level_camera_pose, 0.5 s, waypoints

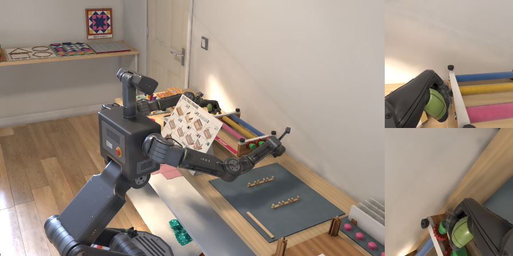R 496 964 1832, -17 18 97, 74 67 0, 0, tips 21 44 80, 17 49 125, 6 43 74, -10 40 66, -22 39 59. L 220 961 2153, 58 74 -33, -71 27 -65, 0, tips 21 -44 80, 17 -51 125, 6 -43 74, -10 -40 66, -22 -38 60. Base. Camera 1857, 3 44 90, 100 -6 0
R624741708483518597574567500000t500500500i500500500m500500500r500500500l500500500 L555740788558574467429527435000t500500500i500500500m500500500r500500500l500500500 B500500500

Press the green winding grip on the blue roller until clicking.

R623741709480517596573568503000i500498499m500500501 L555740787557574464426527438000t501500500i502512495
